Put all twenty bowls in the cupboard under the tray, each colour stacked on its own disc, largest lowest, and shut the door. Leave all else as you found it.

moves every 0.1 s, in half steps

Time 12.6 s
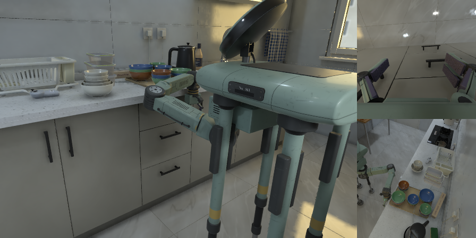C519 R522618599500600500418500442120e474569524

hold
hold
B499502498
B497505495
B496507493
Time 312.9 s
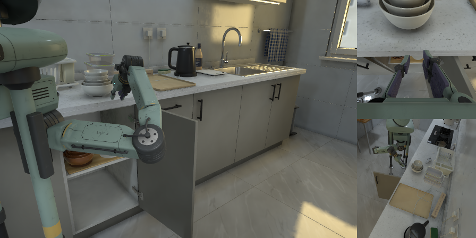C519 R431565528458567561581498558031e482576416

R498424570480530504500
R494430575480530506500
R491434577481528508500
R490444571483524510500
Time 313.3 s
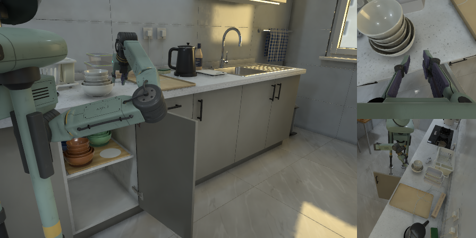C519 R429550544467575557591510540031e481550433

R491458559487520509500
R490468549489516507500
R495480533492510505500
R498490518
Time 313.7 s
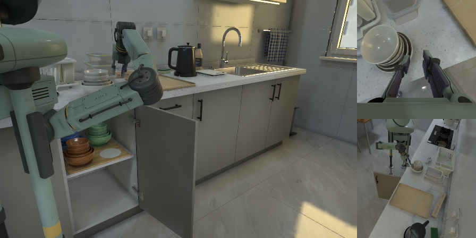C519 R427544553469578554594517529031e476539445

R499496510500502502500
hold
hold
hold
hold
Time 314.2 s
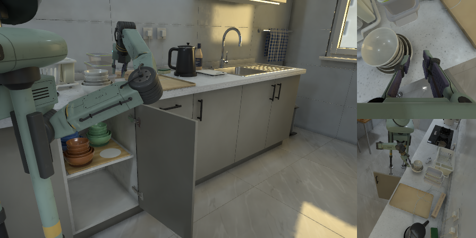C519 R427544554469578555594518529031e476538446

R495506508
R490514519
R483520532
R477524536
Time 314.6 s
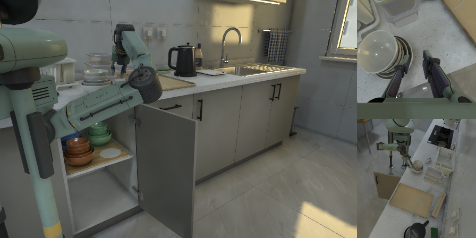C519 R424547559469578555594518529031e475538449

R475526536
R477522530
R477514518
R478510506
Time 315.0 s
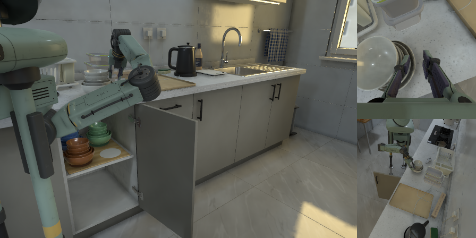C519 R419551564469578555594518529031e474538455

R480510498
R482512496
R490518497
R496524498
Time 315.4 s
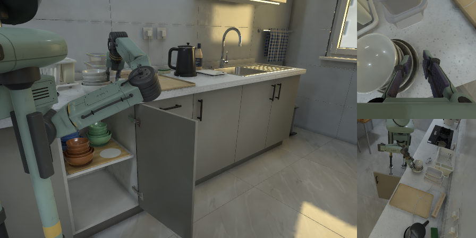C519 R416554563469578555594518529031e474539455

R498526500
R500524500
R500528498
R500528502498500498469
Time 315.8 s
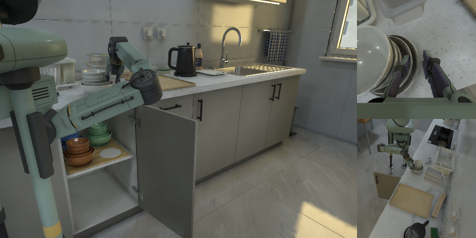C519 R416559563468577555594518529031e475541454

hold
R502508502
hold
hold
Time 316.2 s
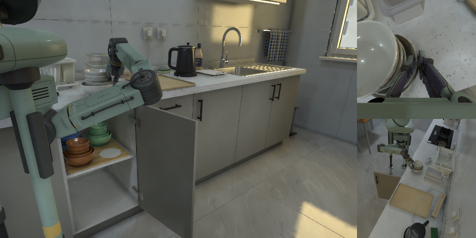C519 R416560563468578555594518529010e475542454

hold
hold
hold
hold
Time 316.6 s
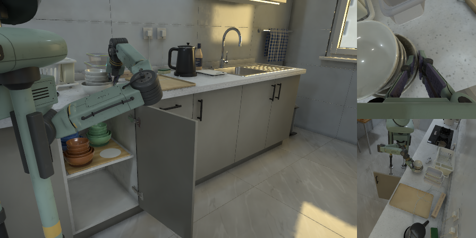C519 R416560563468577555594518530009e475542454

hold
hold
hold
R502504502
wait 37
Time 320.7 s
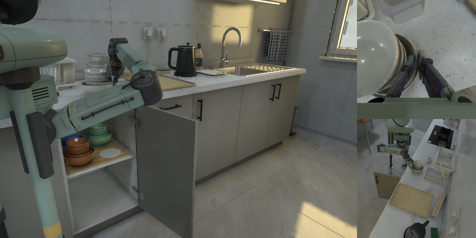C519 R416560563468577555594518530009e475542454

R502502502
R500498502
R500494502
R500488502
R500480502
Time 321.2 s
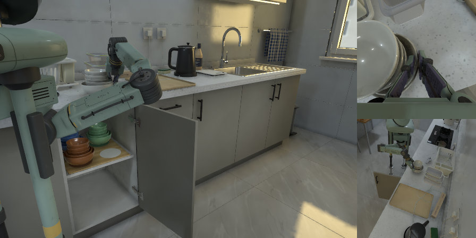C519 R416559563470578554594516529009e475541454

R500476500
R498474498
R500482498
hold
